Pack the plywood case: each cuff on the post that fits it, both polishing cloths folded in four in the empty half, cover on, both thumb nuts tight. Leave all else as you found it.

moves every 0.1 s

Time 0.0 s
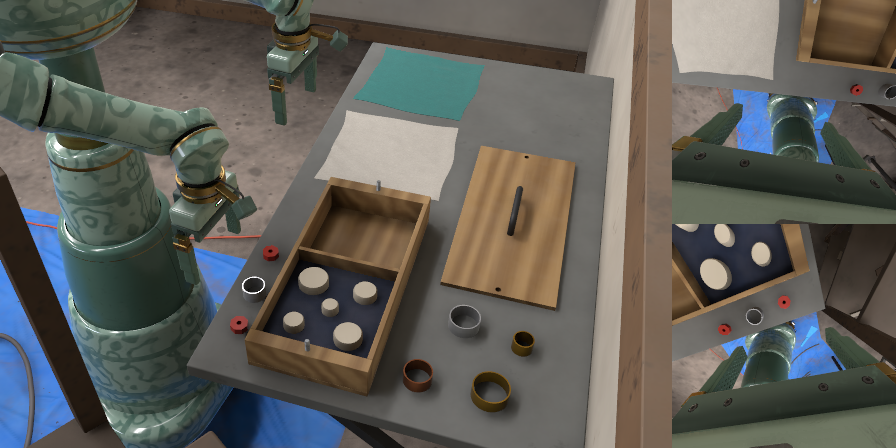C543 R449697449500600499457500410110e389604438 L478686536500600499457499410110e421628580

R500501500 L500501500
R506501499
R515501497
R523501496
R528501495
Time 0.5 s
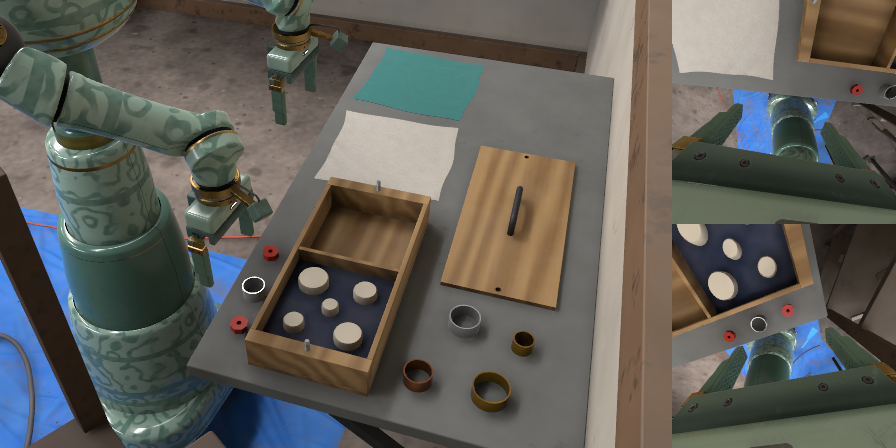C543 R456697447500600500457500410110e394604441 L478686536500600499457499410110e421628580

R528501495
R524501495500500500500
R514501497
R506500498
R501501499
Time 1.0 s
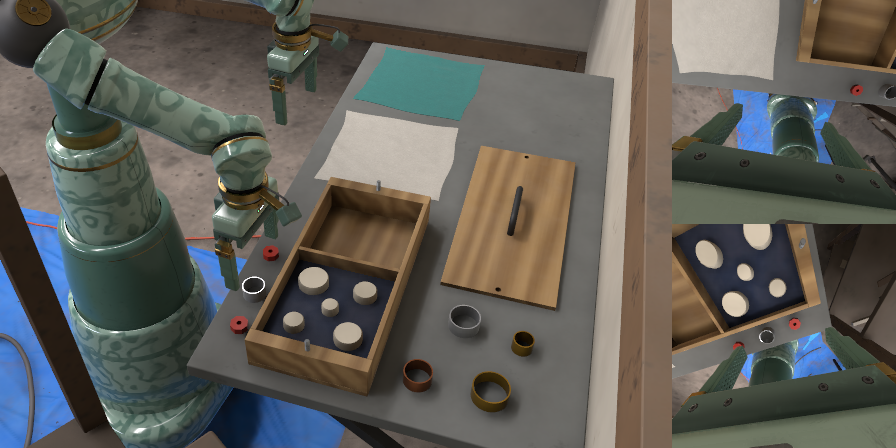C543 R464696445500600500457500410110e404602452 L478686536500600499457499410110e421628580

hold
hold
hold
R500502500
R500503500
hold
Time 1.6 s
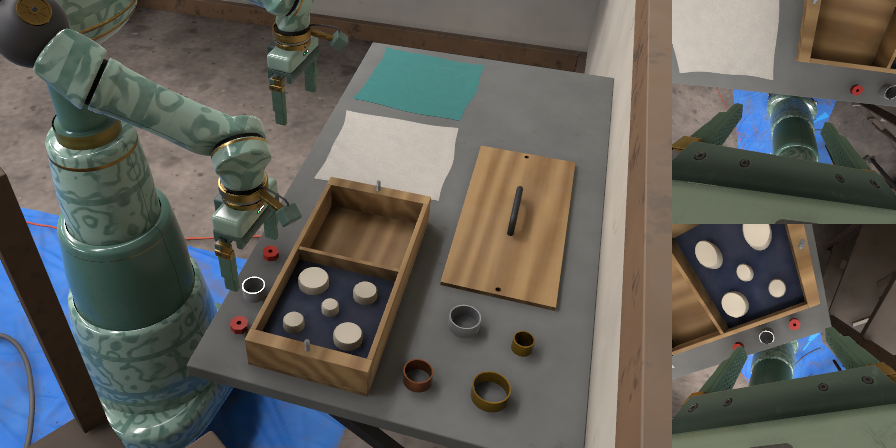C543 R464697445500600500457500410110e404602452 L478686536500600499457499410110e421628580

hold
hold
B501501502
B504503507
B507505515
B511508523
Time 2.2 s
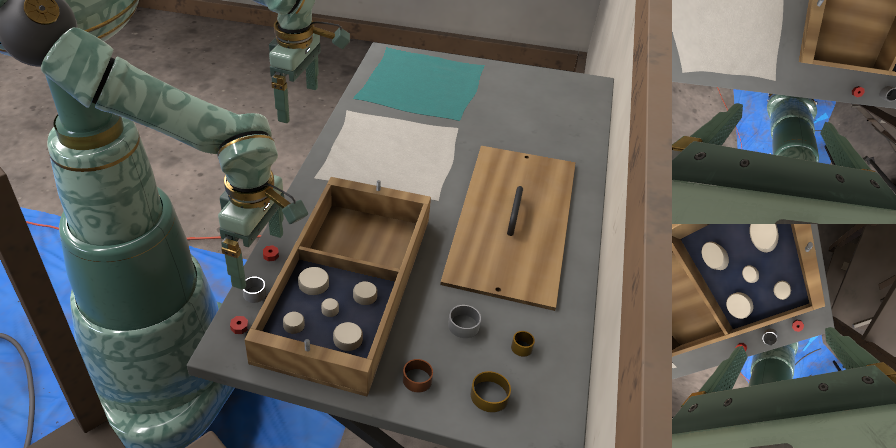C543 R468697447500600500459500409110e408602453 L479686538500600499459499409110e422628582

B515511530
B518514537
B521516542
R500501501 B523518548
B525520551
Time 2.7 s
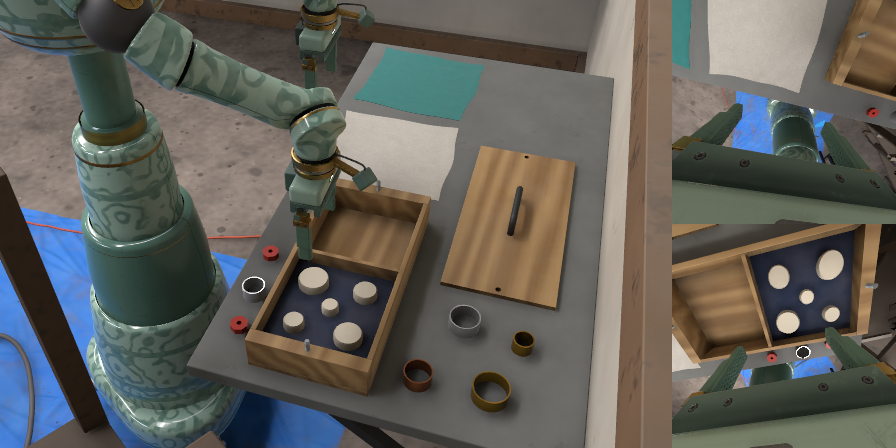C543 R492697464500600500472500404110e432602462 L491686556500600499472499404110e428628591

B526521555
B528522557
B528522559
B528522558
B527522558
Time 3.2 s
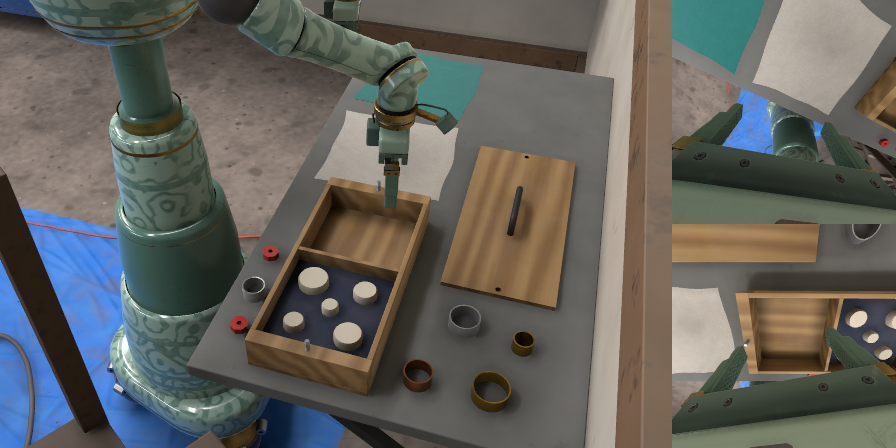C543 R524697495500600500493500400110e465602480 L504687585500600499493499400110e434628606

B527522556
B525520552
B523518548
B521516544
B519514538
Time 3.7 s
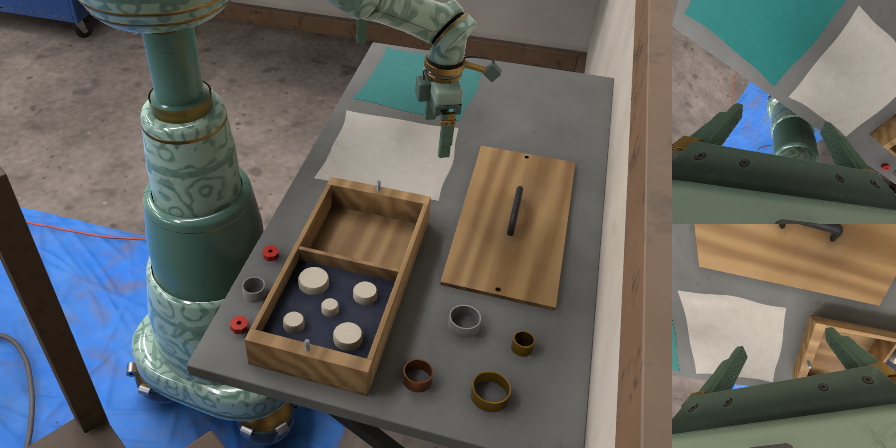C543 R544697526500600500510500401110e491602503 L509687610500600499510499401110e437628620

B516512531
B512509524
B508506516
B504503509
hold
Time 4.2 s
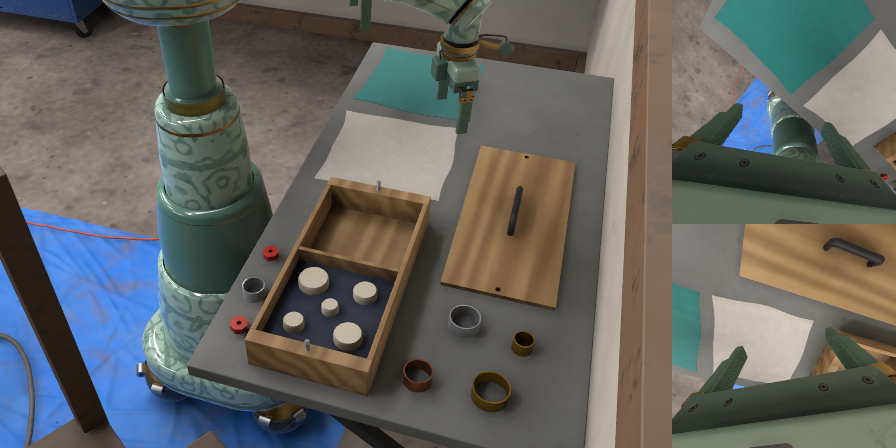C543 R553697543500600500519500402110e501602514 L511687624500600499519499402110e438628626

hold
hold
hold
hold
hold
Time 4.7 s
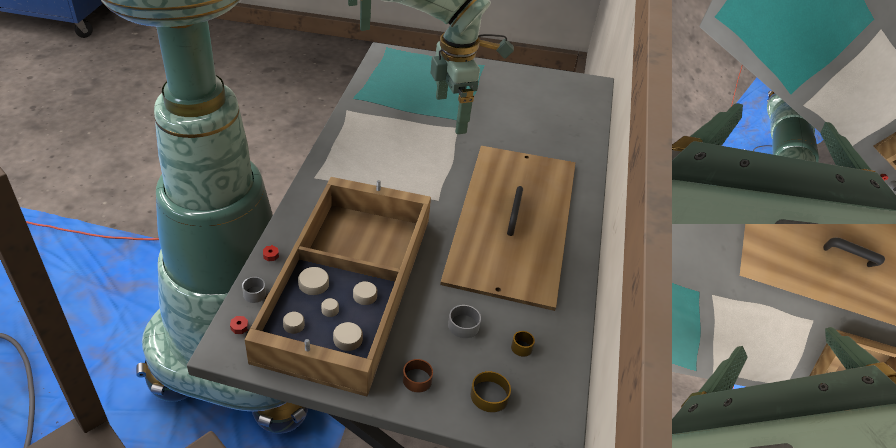C543 R553697543500600500520500402110e501602514 L510686624500600499519499402110e438628626

R500500500e502503491 Le500505497
Re503506486 Le500509496
R500502499e503507486 Le500511495
Re502505491
hold
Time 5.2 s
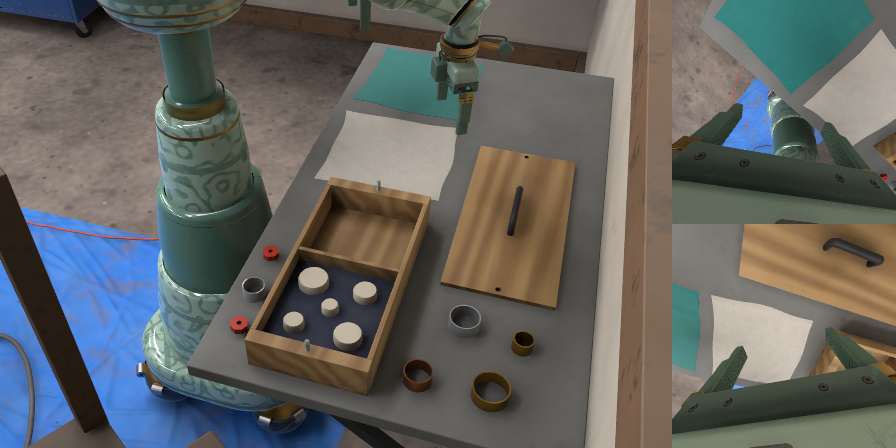C543 R553697543500600500519500402110e501605509 L510687624500600499519499402110e437631625

hold
hold
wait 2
R500501500
hold
Re502502495 Le500504498
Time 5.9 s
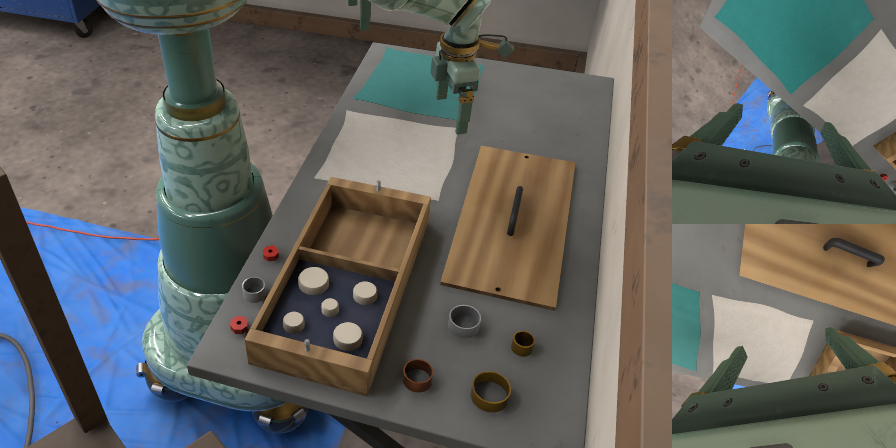C543 R553697543500600500519500402110e501605509 L510686624500600499519499402110e437631625

hold
hold
hold
hold
hold
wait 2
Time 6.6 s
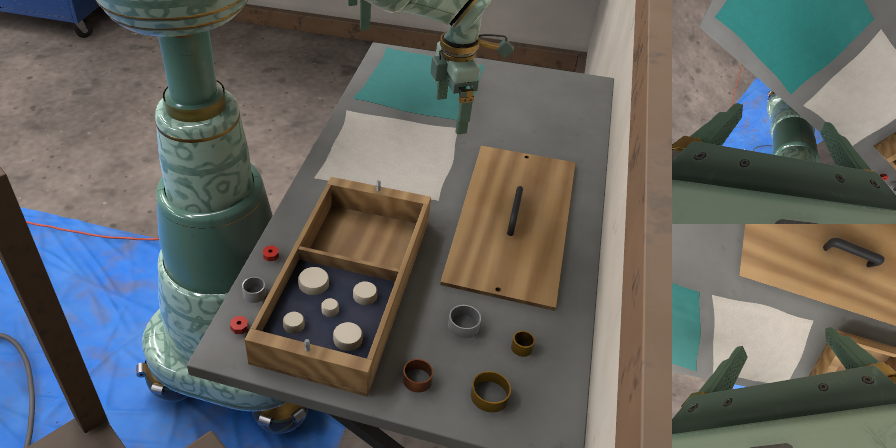C543 R553697543500600500519500402110e502606508 L510686624500600499519499402110e437632624

Re501502496 Le500504498
hold
hold
hold
hold
hold
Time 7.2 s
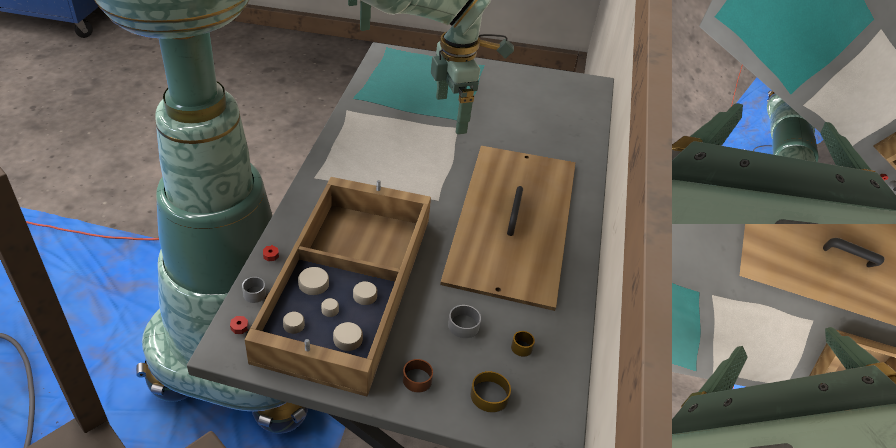C543 R553697543500600500519500402110e502606507 L510686624500600499519499402110e437633624

Le500501513
Le501500530
L500501500e503498540
Le505495543
Le508491543
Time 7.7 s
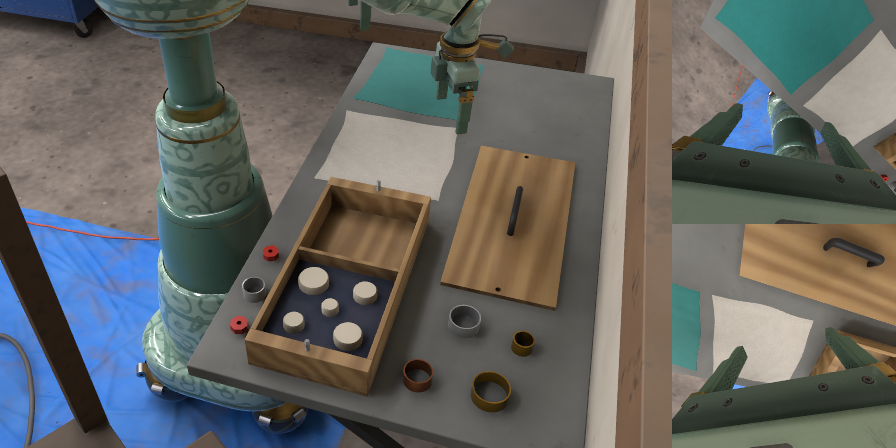C543 R553697543500600500519500402110e502607507 L510686624500600500519500402110e439632639

Le511487543
Le513484542
Le515481539
Le518478536
L499501501e519476533
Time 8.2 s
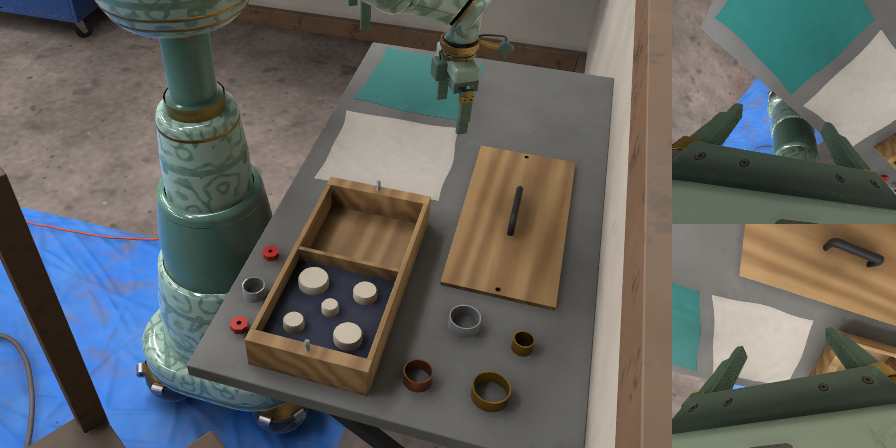C543 R553697543500600500519500402110e502606507 L510686624501600500519500402110e447624659

Le520474529
Le522473525
Le523472521
Le523471518
Le524470514
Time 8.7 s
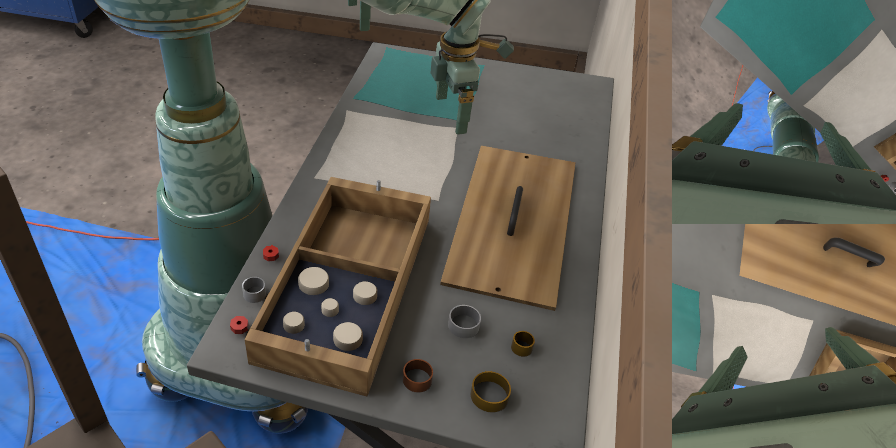C543 R553697543500600500520500402110e502607507 L510686624501600500519500402110e458610671

Le520474509
R500501500
L499501500
hold
hold
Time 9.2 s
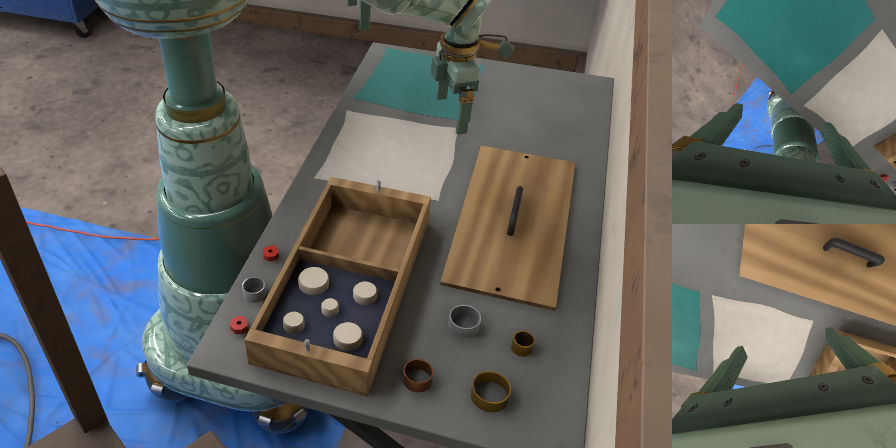C543 R553697543500600500519500402110e502606507 L510686624500600500519500402110e463604673

hold
hold
hold
Re501501496 Le502500502
R500500500 L500500500
Re502503493 L500500500e501502504
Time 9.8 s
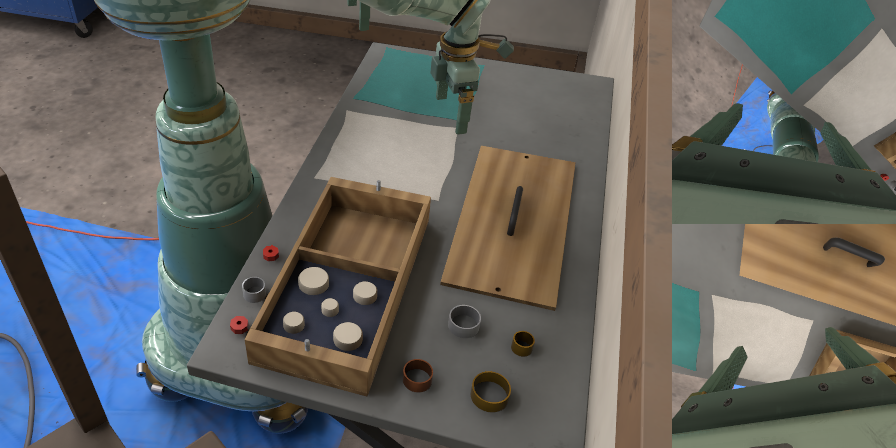C543 R553697543500600500520500402110e502607506 L510686624500600500519500402110e463604673

Re502504492 Le501503504
Re502506491 Le501505504
Re503505491 Le501504504
Re503506491 Le501505505
Re503507491 Le501506505
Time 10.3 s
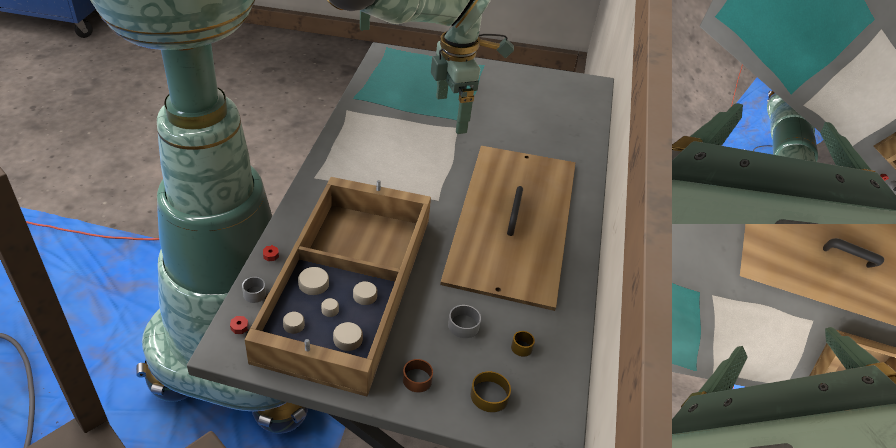C543 R553697543500600500520500402110e503610502 L510686624500600500519500402110e464607675

Re503508490 Le502506505
Re503508490 Le502507505
Re504509490 Le502507506
Re504509490 Le502508506
Re504510490 L500500500e502508506
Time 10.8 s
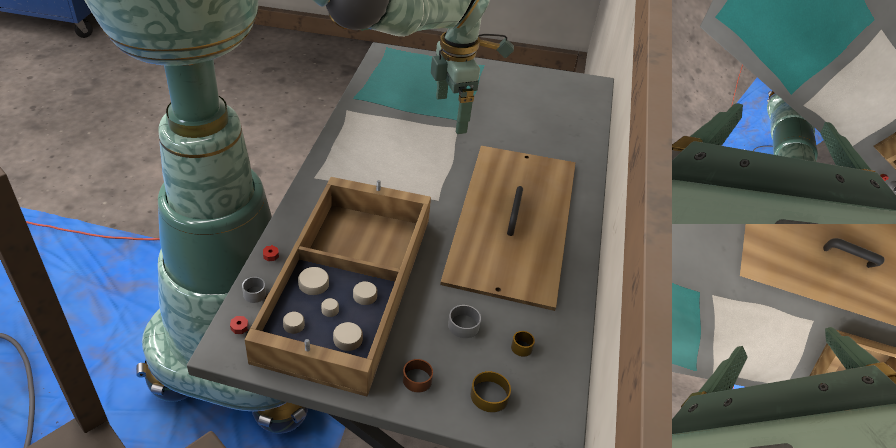C543 R553697543500600500519500402110e505615497 L510686624501600500519500402110e464611678

R500500500e504510490 L500500499e503509506
Re504511491 Le503509506
Re504511491 Le503509506
Re505511491 Le503509506
Re505512491 Le503510506
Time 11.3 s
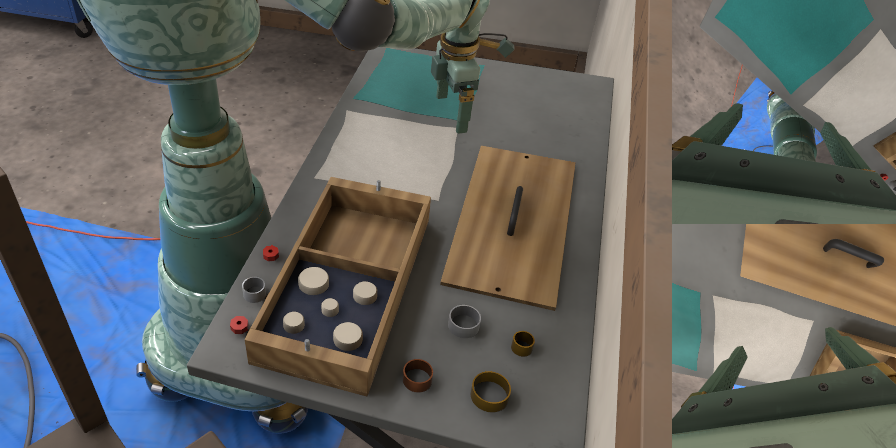C543 R553697543500600500519500402110e506621492 L510686624501600500519500402110e466616680

Re505512492 Le504510506
R501500500e505511492 Le504509505
Re505511493 Le504509505
Re505511493 Le504509505
Re505511493 Le504509505
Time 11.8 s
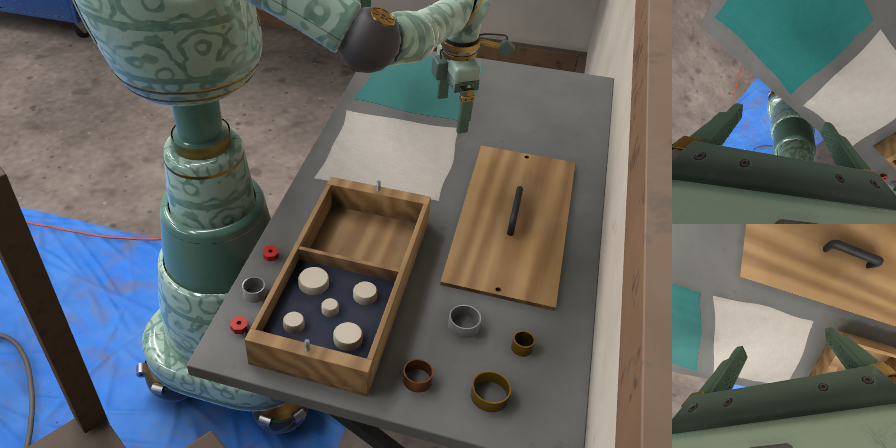C543 R553697543500600500519500402110e509627488 L510686624501600500519500402110e468622683

Re505511494 Le504509505
Re505511494 L500501500e505508504
Re505511494 Le505508504
Re505511495 Le505508504
Re505510495 L500501499499499500500e505508504
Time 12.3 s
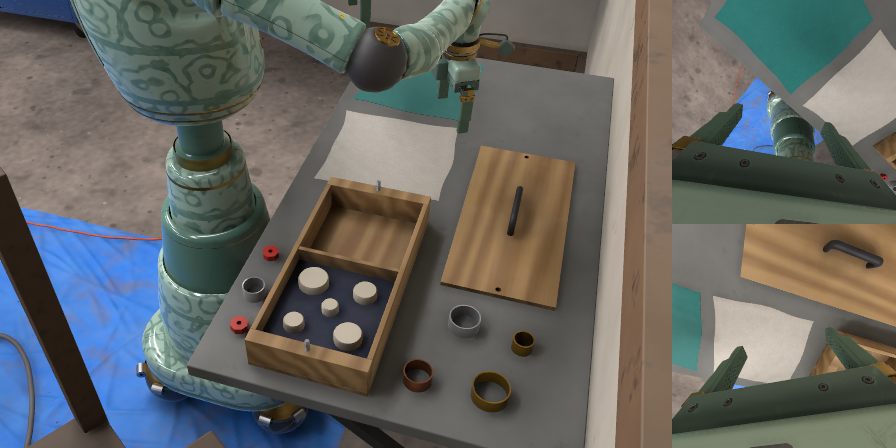C543 R553697543500600500519500402110e511634485 L510686624501600500519499402110e470627685

Re506510495 Le505508504
Re506510496 Le505508503
Re506510496 Le506507503
Re506510496 Le506507503
Re506510496 Le506508503
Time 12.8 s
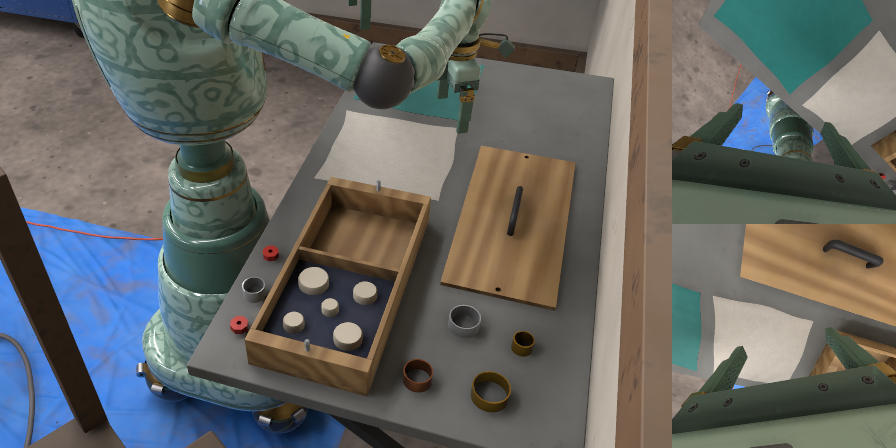C543 R553697543500600500519500402110e514639482 L510686624501600499520499402110e472631687

Re506510497 Le506507502
Re506509497 Le506506502
Re506509497 Le506506502
Re506509497 Le506507502
Re506509498 Le506507502
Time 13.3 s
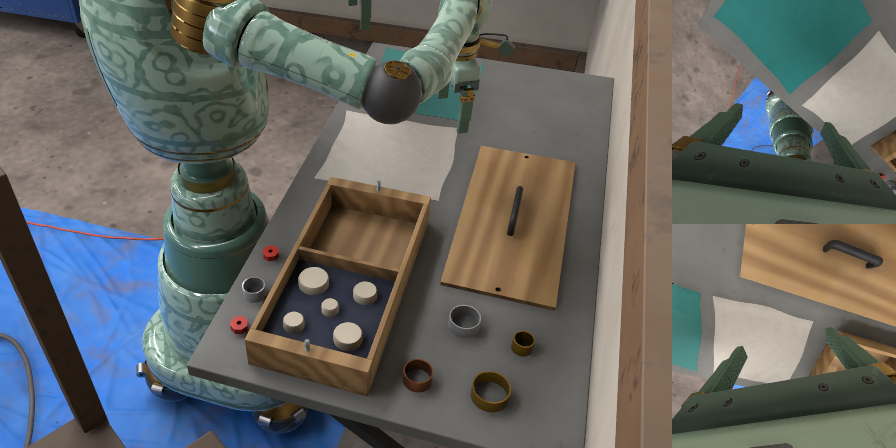C543 R553697543500600500519500402110e517645480 L510686624501600499519499402110e475635689

Re506508498 Le506506501
Re506508498 Le506505501
Re506508498 Le506505501
Re506507498 Le505505501
R500502500e505506499 L500502500e505504501
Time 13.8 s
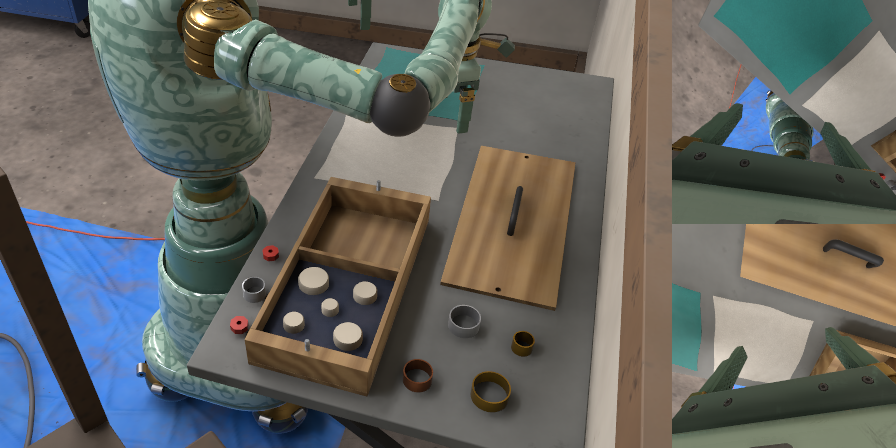C543 R553697543500600500519500402110e520650479 L510686624501600499520499402110e478639690

Re504505499 Le504503500
Re504504500 Le504503500
Re503504500 Le503503500
Re503504500 Le503503500
Re503502500 Le503502500
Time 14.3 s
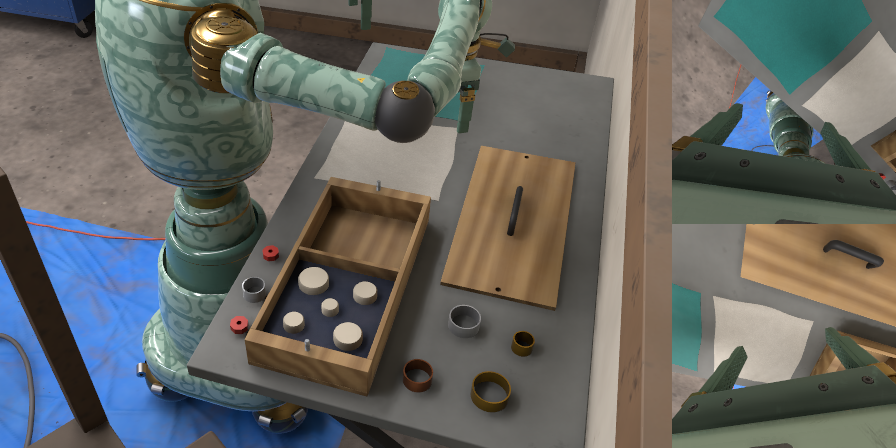C543 R553697543500600500519500402110e522652479 L510686624500600499519499402110e479641690

hold
Re502502500 Le502501500
hold
hold
R500501500e501500500 Le501499499
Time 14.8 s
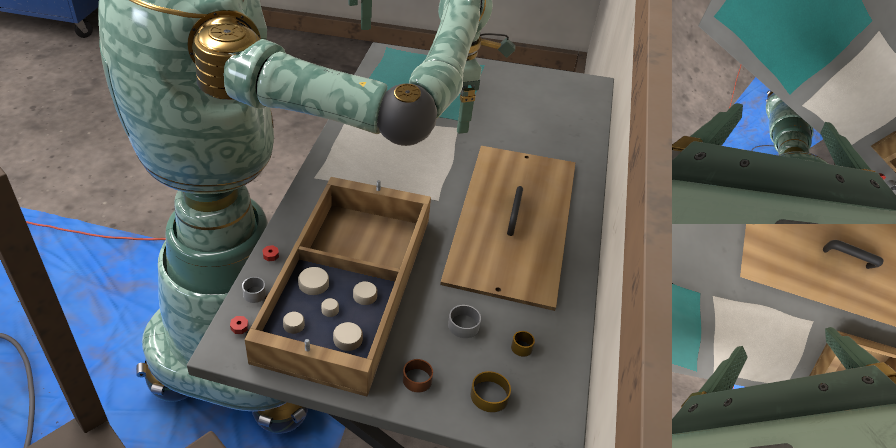C543 R553697543500600500519500402110e523653479 L510686624501600499520499402110e480642690

hold
hold
hold
hold
R499505485500500500466
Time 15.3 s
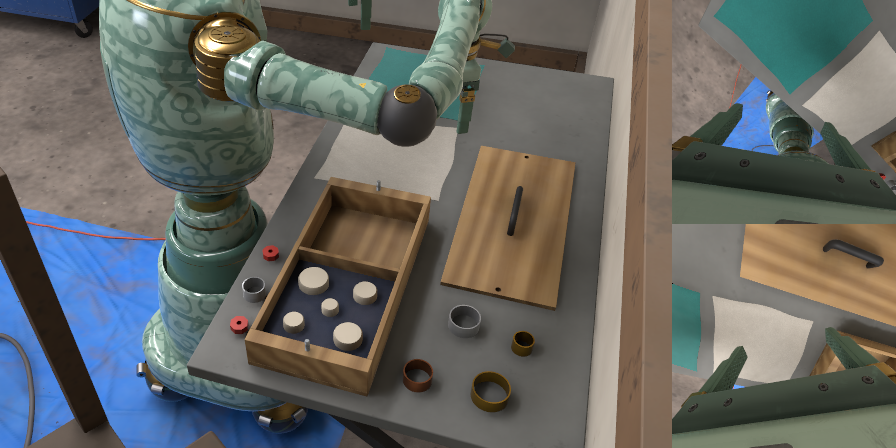C543 R553697543500600500519500402108e523654478 L510686624500600499520499402110e480642690

R499509468
R499511455
R499512450
R499513448
R499513449
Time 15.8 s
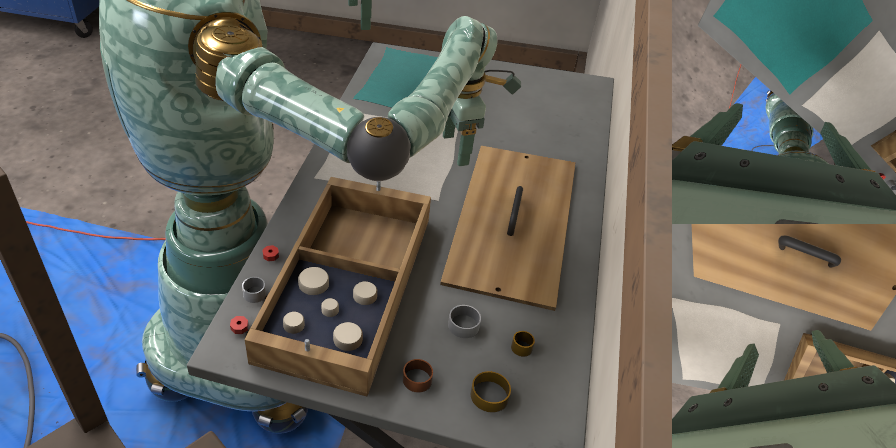C543 R552702521500600500519500402076e512657462 L510686624500600499519499402110e480642691

R499513449
R499512449
R499512448
R499512448
R498513449
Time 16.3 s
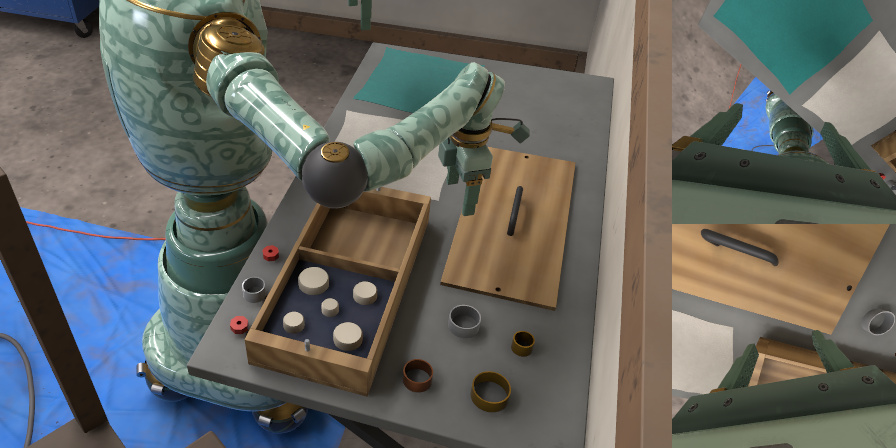C543 R551709491500600500519500402076e496657448 L510686624500600499519499402110e480642691

R499513449
R499513448
R499513448
R499513449
R499514449
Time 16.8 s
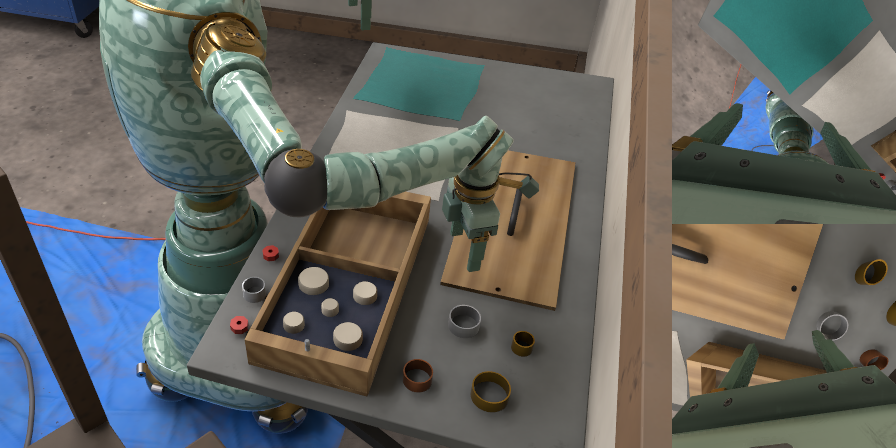C543 R550715464500600500519500402076e483655441 L510686624500600499519499402110e480642691

R499515450
R499515452
R499513460
R499510470
R499506484
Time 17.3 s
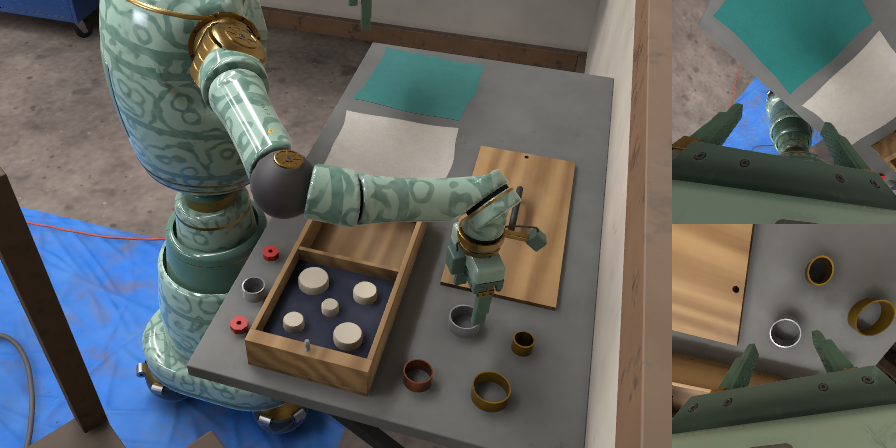C543 R550721443500600500519500402076e479654439 L510686624500600499520499402110e480642691

hold
hold
hold
R500501500
hold
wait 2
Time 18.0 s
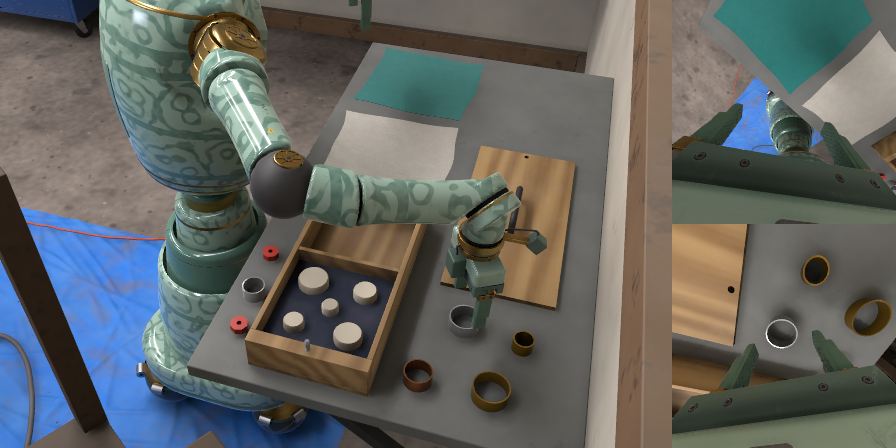C543 R550721443500600500519500402076e479654439 L510686624500600499519499402110e480642691

R499509501
R498517502
R498521502
R499521501
R499519500
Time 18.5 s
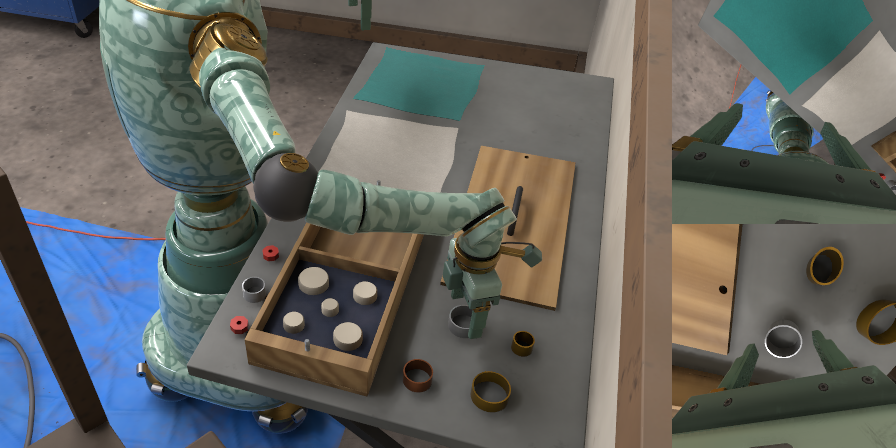C543 R549730444500600500519500402076e480656440 L510686624500600499519499402110e480642691

R499517500
R500511500
hold
hold
R499500500500500500468
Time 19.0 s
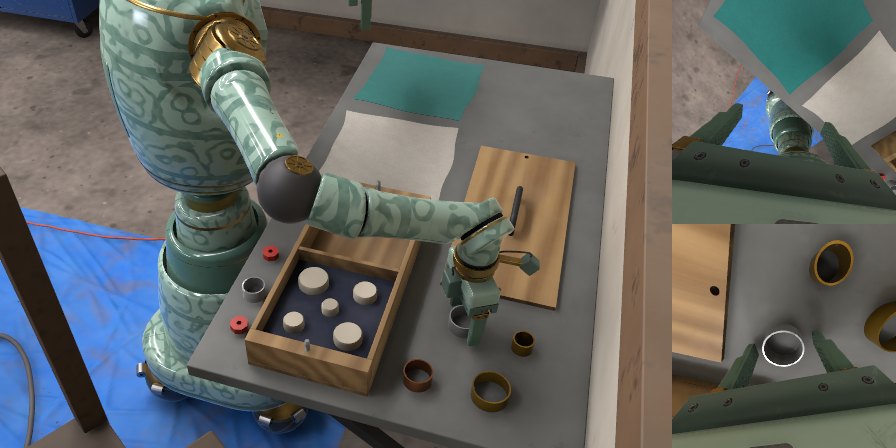C543 R549733444500600500519500402076e481657440 L510686624500600499519499402110e480642691

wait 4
R500501500500500500492
hold
hold
R498488500
R495474499
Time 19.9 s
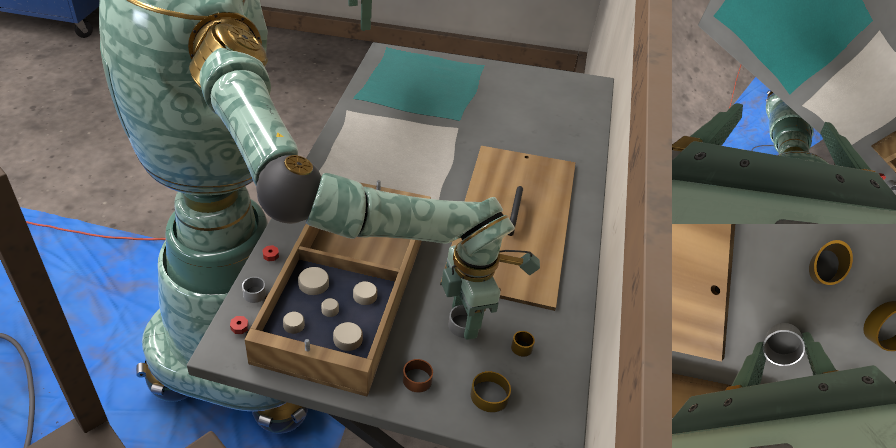C543 R549732444500600500519500402051e480656440 L510686624500600499520499402110e480642691

R487465496 L499501500
R477463493
R467468490
R460474488
R455483487501501500500e457477494
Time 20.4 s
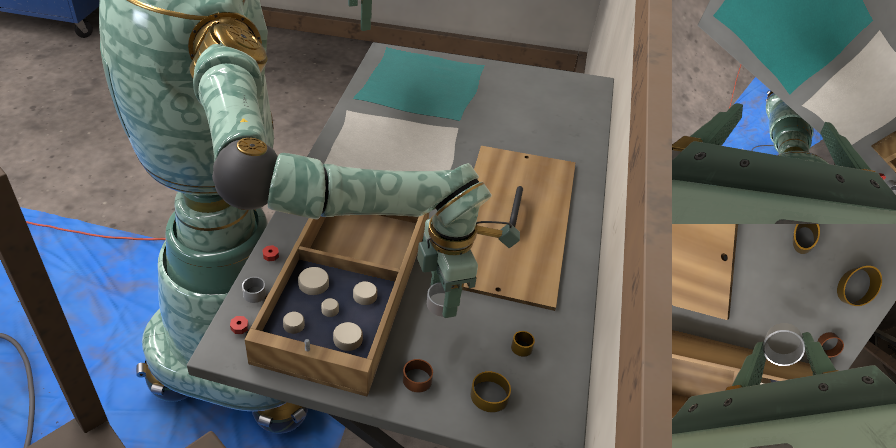C543 R536714440500600499519499402051e465645436 L510686624500600499519499402110e480642690

R453490486
R452496485
R451500485
R452501485500501501500 L500501500
R455501486e461489507
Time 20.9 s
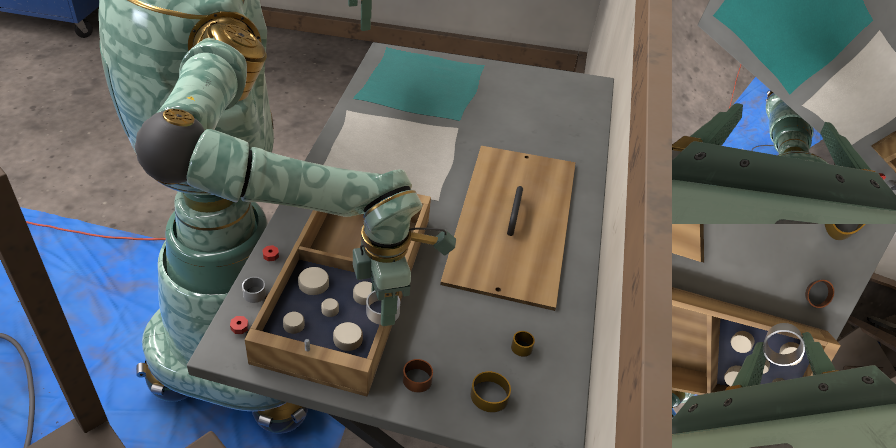C543 R511712433501600500518500402051e442635437 L510687624500600499520499402110e480642690

R465505490
R477509493
R489507496
R496503499
hold
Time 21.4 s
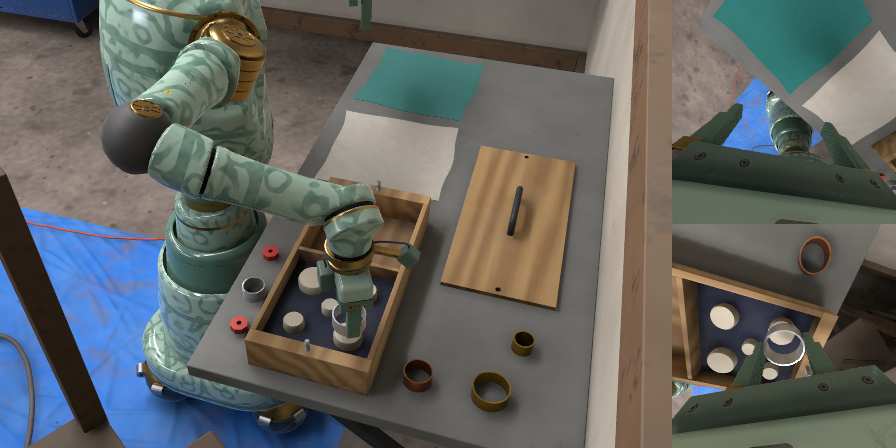C543 R501714430500600500518500402051e434633439 L510686624500600499520499402110e480642690

hold
R500501500
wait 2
R499510502
R498518503
R498521503
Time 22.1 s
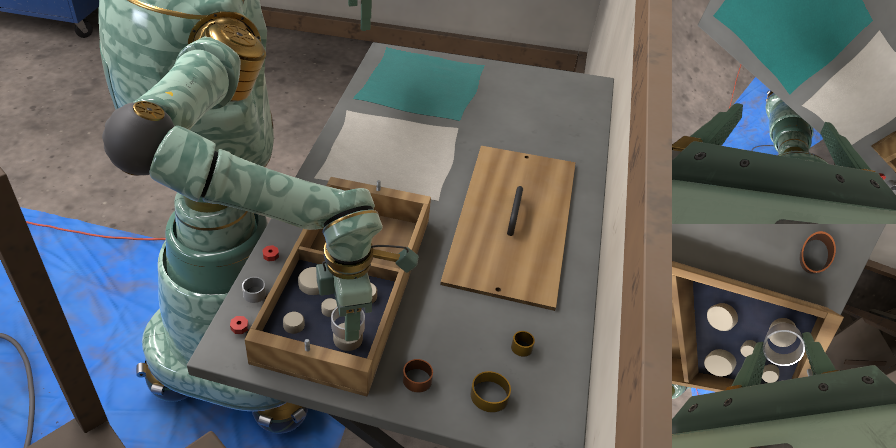C543 R500717431500600500517500402051e434634438 L510686624500600499519499402110e480642690

R499518501
R500517500
R500516500
R500511500
hold
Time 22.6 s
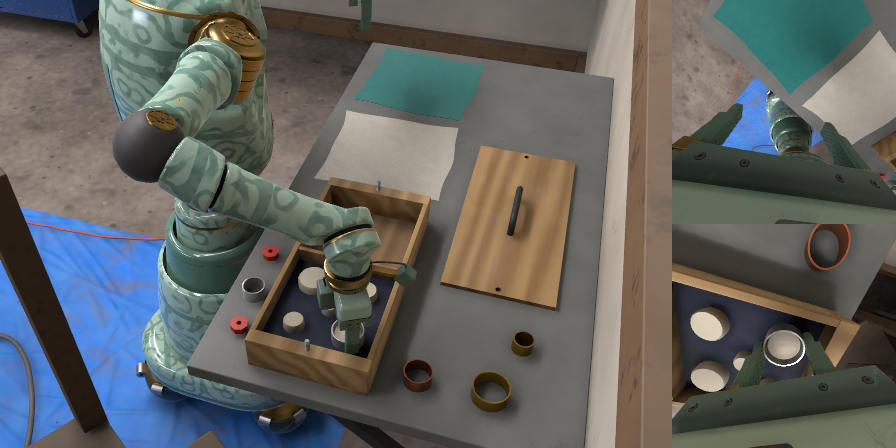C543 R500725431500600500518500402051e437636437 L510686624500600499519499402110e480642690

hold
hold
R499503500500500500510
R499503500500500500508e497503500
hold
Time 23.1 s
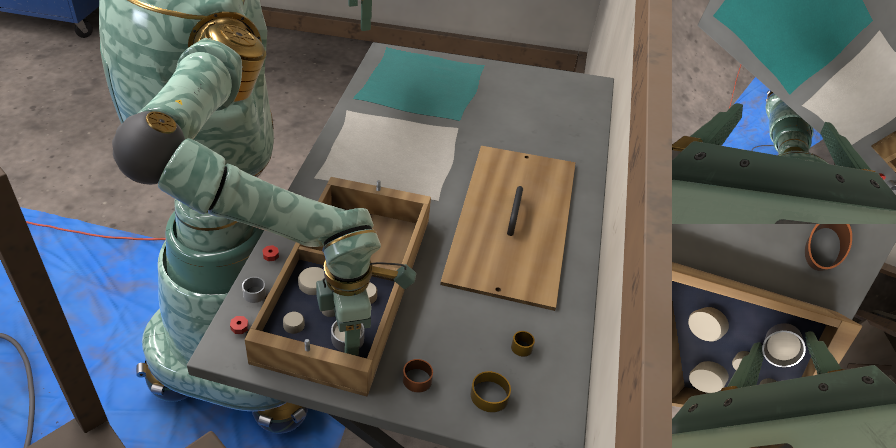C543 R500725431500600500518500402059e437637437 L510687624500600499520499402110e480642690

hold
R500493500
R501480500
R509471496500500500511
R521471489
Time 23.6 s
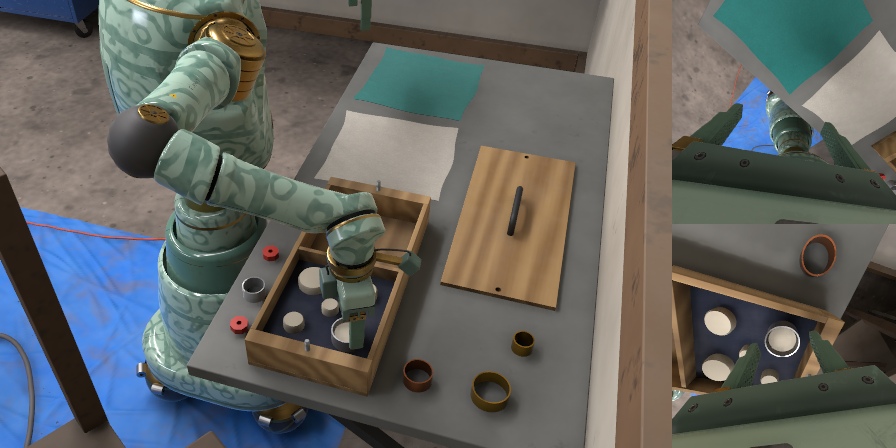C543 R501718430500600500518500402069e436635438 L510686624500600499519499402110e480642690

R534481483
R543495479500499500500
R545506478e542521494
R544511478
R536516482
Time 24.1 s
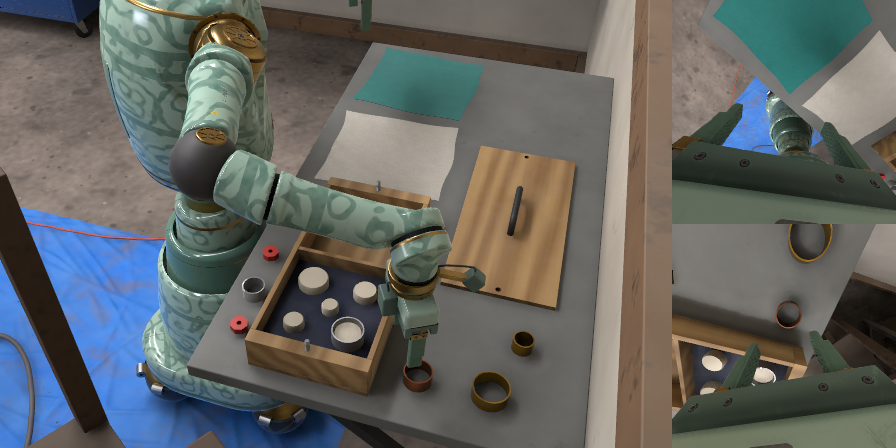C543 R524715418500600501518501402070e454642435 L510686624500600499519499402110e480642690

R521522489
R508521495499499499500
hold
hold
R499501500
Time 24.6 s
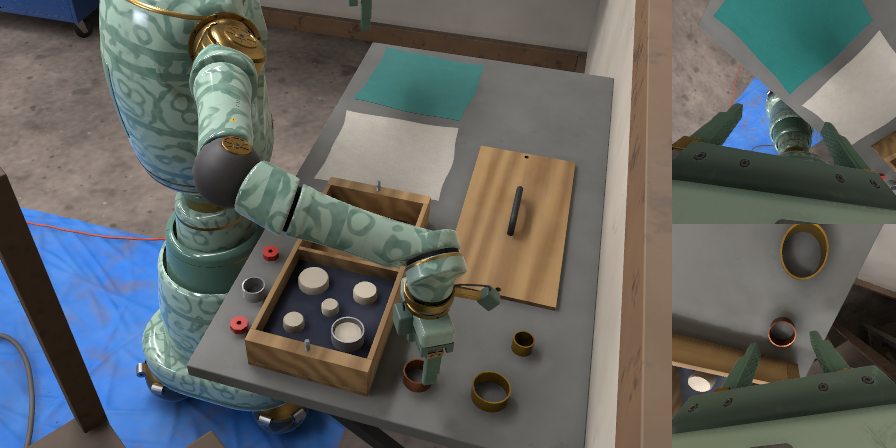C543 R528722416500600500519500402070e461646435 L510686624500600499520499402110e480642690

hold
hold
hold
R500501500
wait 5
L499502500
hold
hold
hold
